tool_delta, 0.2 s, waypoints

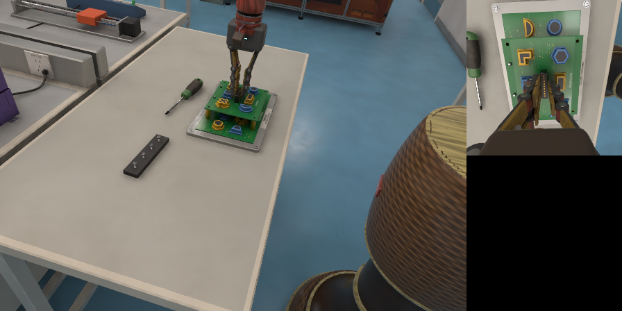R 67 445 811, 1 100 0, 97 -1 -26, 12. Camera 531, 7 65 76, 99 -11 0

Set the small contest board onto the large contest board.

R499501501500500500515
